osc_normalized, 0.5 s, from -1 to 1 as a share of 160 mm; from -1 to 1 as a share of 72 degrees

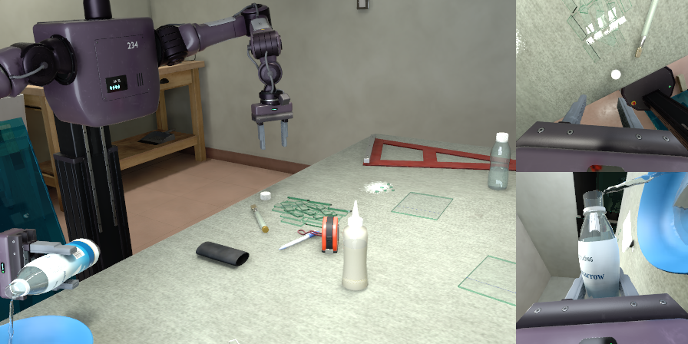R 550 -483 150, 91 42 0, 7 -16 -99, 48. L 411 284 156, 0 0 -100, -56 -83 0, 56. Camera 1279 -874 552, -60 74 -32, 79 61 -5

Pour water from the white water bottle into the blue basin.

[-0.003, -0.001, 0.002, -0.247, -0.115, 0.000, 0.20, 0.000, 0.000, 0.000, 0.000, 0.000, 0.000, -0.02]
